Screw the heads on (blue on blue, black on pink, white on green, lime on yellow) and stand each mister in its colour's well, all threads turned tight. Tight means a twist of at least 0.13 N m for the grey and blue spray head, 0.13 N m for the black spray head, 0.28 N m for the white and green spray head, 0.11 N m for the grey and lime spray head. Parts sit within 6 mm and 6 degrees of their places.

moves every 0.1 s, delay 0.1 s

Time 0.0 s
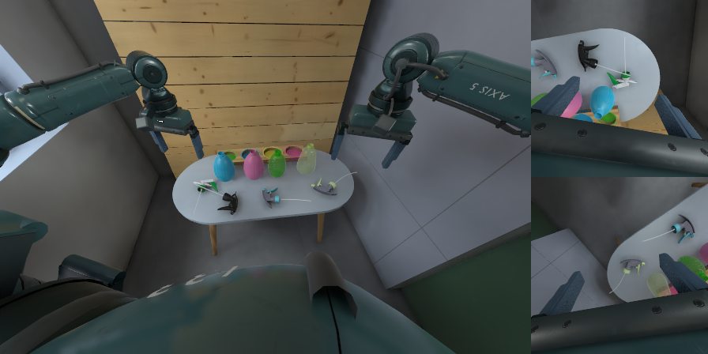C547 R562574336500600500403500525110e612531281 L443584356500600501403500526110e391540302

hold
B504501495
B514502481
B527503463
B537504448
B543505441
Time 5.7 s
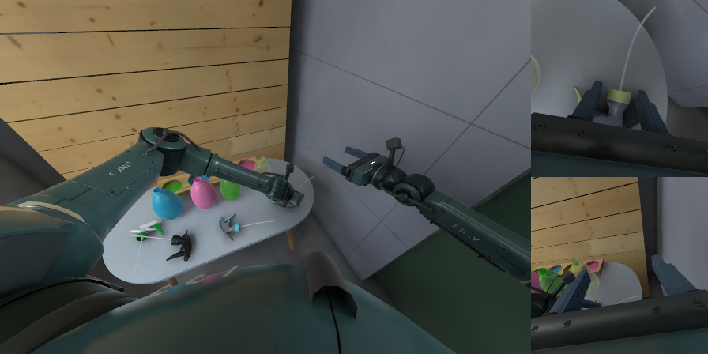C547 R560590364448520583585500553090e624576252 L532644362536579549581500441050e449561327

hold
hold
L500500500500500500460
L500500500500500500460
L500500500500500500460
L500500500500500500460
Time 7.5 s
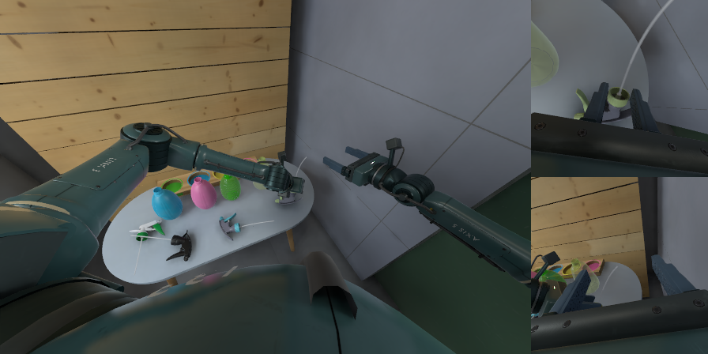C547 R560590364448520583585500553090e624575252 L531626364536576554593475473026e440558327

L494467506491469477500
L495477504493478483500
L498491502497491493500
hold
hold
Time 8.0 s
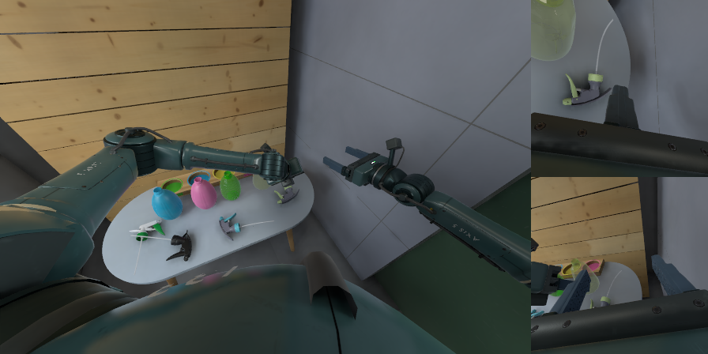C547 R560590364448520583585500553090e624575252 L529616365536573558587452505000e435560325

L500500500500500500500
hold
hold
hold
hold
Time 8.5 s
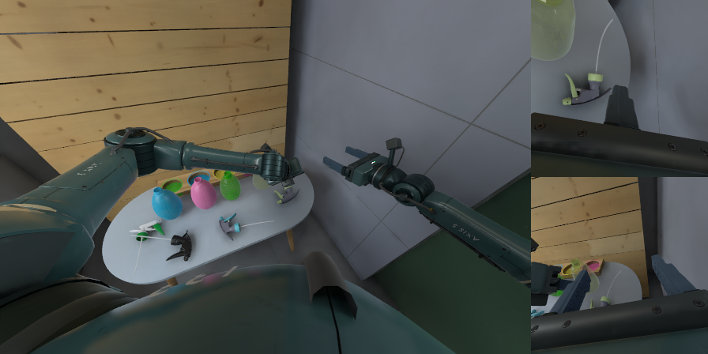C547 R560590364448520583585500553090e624575252 L529616365536573558587452506000e435560325

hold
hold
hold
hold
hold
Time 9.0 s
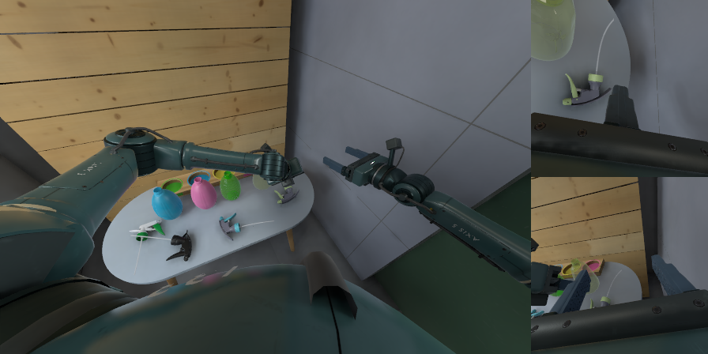C547 R560590364448520583585500553090e624576252 L529616365536573558588452506000e435560325

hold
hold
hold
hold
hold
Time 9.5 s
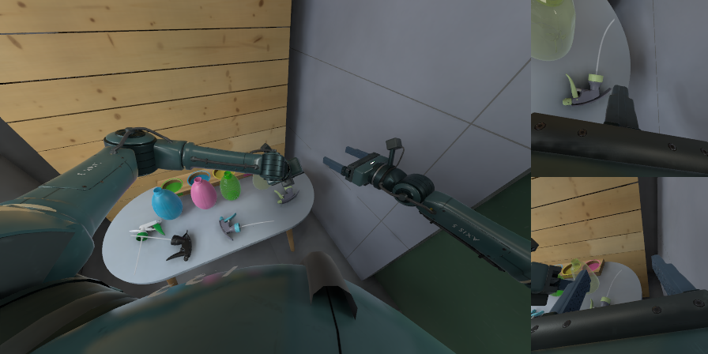C547 R560590364448520583585500553090e624576252 L529616365536573558588452505000e435560325

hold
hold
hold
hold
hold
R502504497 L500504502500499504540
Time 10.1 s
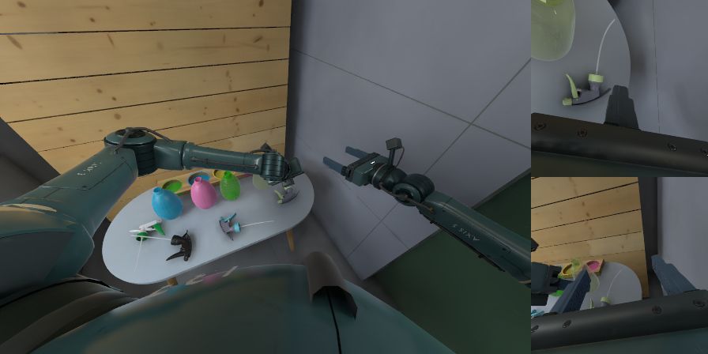C547 R560590364448520583585500553090e624575252 L529616365536573558588452505000e435560325

R504510492 L500509506500497510540
R507518486500499500500 L500517510500494517540
R510524481500498500500 L500523513500492523538
R512528478500498500500 L500523513500492524500
R514531475499497500500 L499523512500493522500
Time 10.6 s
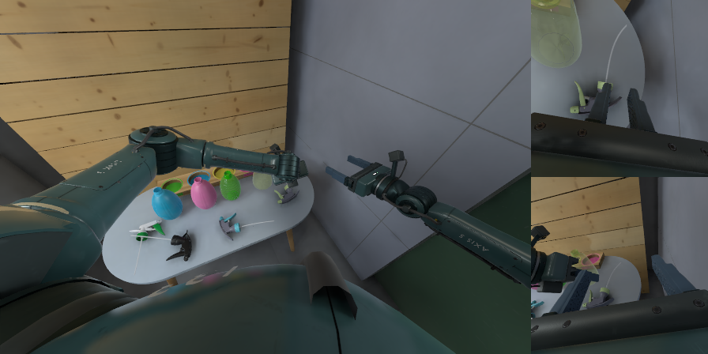C547 R564599357447520582584500554090e629568248 L529625370509580560597479515034e455560327

R513529476 L499519509500495516500
R512526479500500501500 L500513505500496510500
R508523484500502500500e500511486 L500508502500498505500
R506514491500503499500e499514486
R503507495500503499500e499510490
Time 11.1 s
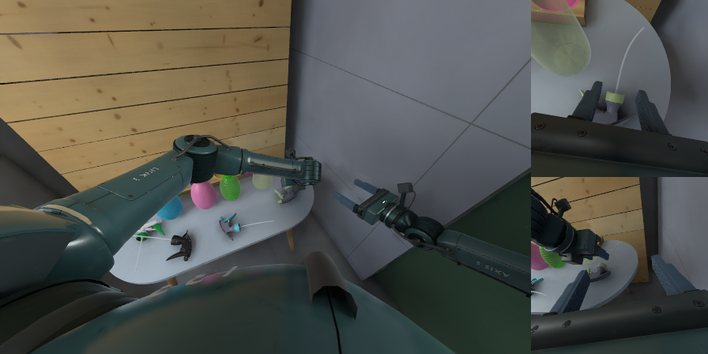C547 R570613346447520582584500554090e631568242 L528632374486579560597500522050e467563324

R501502498e500503496 L500499500500500500500
R500500500 L500499500
hold
hold
L500504500
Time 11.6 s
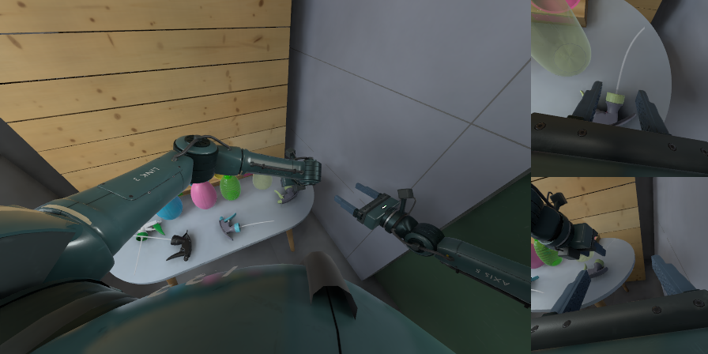C547 R571614345449520583585500552090e631568241 L528632374486579560598500522050e467563324

L500510500
L499516499
L499520499
L499520500
L500517500
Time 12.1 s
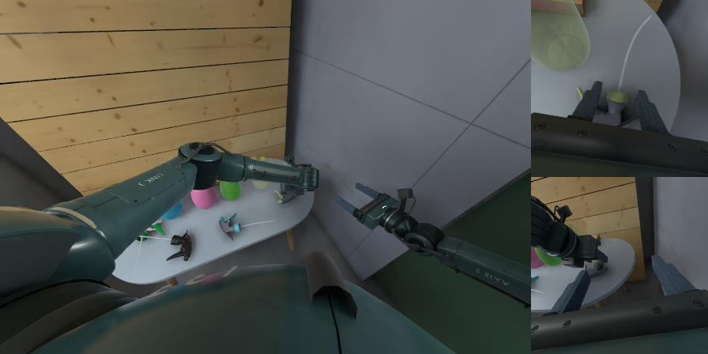C547 R571614345449520583585500552090e631568241 L528640374486579559598500522050e469567322

L500512500
L500507500
hold
L500501500
L500500500500499500460
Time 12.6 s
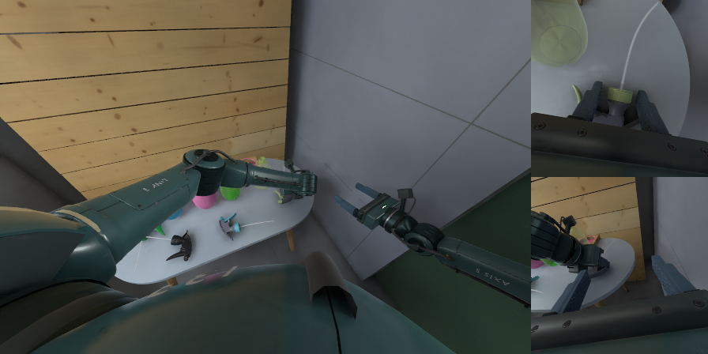C547 R571614345449520583585500552090e631568241 L528644374487579560598500522050e470569321

L500500500500499500460
L500500500500500500460
L500500500500500500461
hold
hold
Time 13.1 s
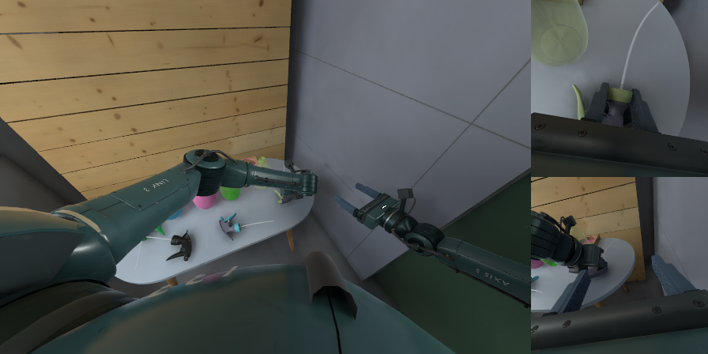C547 R571614345449520583585500552090e631568241 L528644374486579559597500523031e470570321

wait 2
L500496500
L499491500500499499500
L499482501500496495500
L498474501500493490500
L497465501500488484500e476483511
R499500500 L496460501499483478500
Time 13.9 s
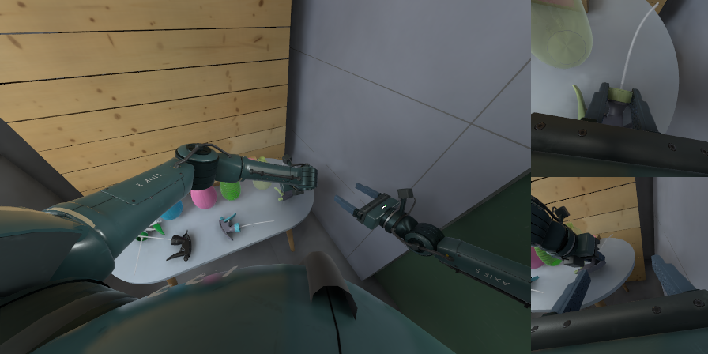C547 R571614345449520583585500552090e631568241 L528635374490580559595489530031e462564325

R494499502501500501500 L496457502498478473500
R486499505502500501500 L495458502497476470500
R476499508503500502500 L495458503497476469500
R467499511503501502500 L495459503497477470500
R462499513503501502500 L495462502496479472500
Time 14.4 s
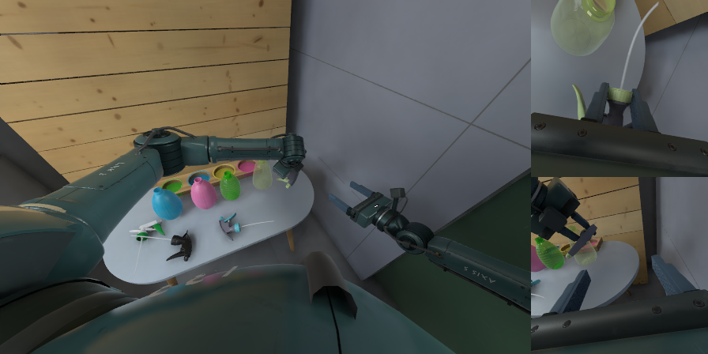C547 R563613348448516584585500552090e626578243 L525611375512582556556448565031e443561326

R461499513503501502500e475533509 L496467501495481474500
R460498514502501501500e479517522 L496467502495482475500
R454499516501501500500 L495462503494480472500
R450499517500501499500 L495458503492479468500
R448500517498501499500 L494458503491480467500e477502493
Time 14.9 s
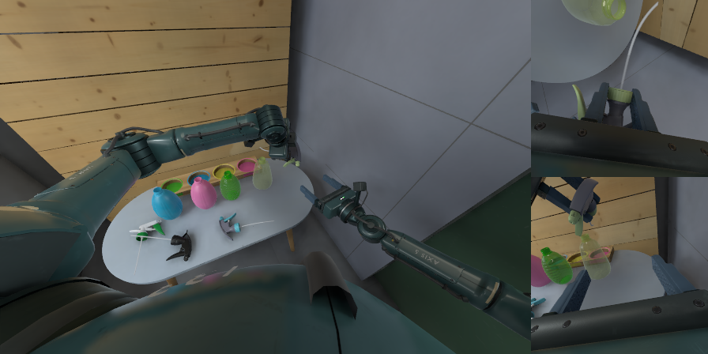C547 R539613356449512585586500551090e613586258 L522591375534576556496442581031e431562323

R451501516497500498500 L491460503490481467500
R456501514496499497500 L485466504489482467500
R464501511496498498500 L480474506489483468500
R475500508497498498500 L477483507489486471500
R486500504 L477491506491489477500
